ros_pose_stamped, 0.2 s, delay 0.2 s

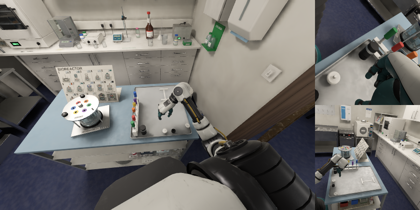R 388 -240 109, 1 0 -100, 6 100 0, 28, tips 15 17 125, 15 76 126, 6 44 74, -10 40 66, -21 39 59. Base. Head -25 50. Camera 61 -37 688, 58 -27 -77, -42 -91 0
pose: {position: {x: 0.3875, y: -0.2404, z: 0.1087}, orientation: {x: 0.030, y: 1.000, z: 0.000, w: 0.003}}
gripper: {position: 0.0279}
thumb: {thumb_x: 0.0149, thumb_y: 0.0171, thumb_z: 0.1247}
index: {index_x: 0.0154, index_y: 0.0764, index_z: 0.1260}
middle: {middle_x: 0.0060, middle_y: 0.0436, middle_z: 0.0745}
ring: {ring_x: -0.0096, ring_y: 0.0401, ring_z: 0.0665}
little: {little_x: -0.0212, little_y: 0.0387, little_z: 0.0592}
base: {forward: 0.0000, left: 0.0000, turn_left: 0.000}
head: {pan: -0.437, tilt: 0.871}

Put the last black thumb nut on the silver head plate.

pose: {position: {x: 0.3299, y: -0.2670, z: 0.0767}, orientation: {x: -0.033, y: 0.999, z: 0.003, w: -0.002}}
gripper: {position: 0.0281}
thumb: {thumb_x: 0.0156, thumb_y: 0.0166, thumb_z: 0.1247}
index: {index_x: 0.0153, index_y: 0.0764, index_z: 0.1259}
middle: {middle_x: 0.0057, middle_y: 0.0437, middle_z: 0.0740}
ring: {ring_x: -0.0097, ring_y: 0.0401, ring_z: 0.0664}
little: {little_x: -0.0210, little_y: 0.0386, little_z: 0.0592}
head: {pan: -0.435, tilt: 0.872}
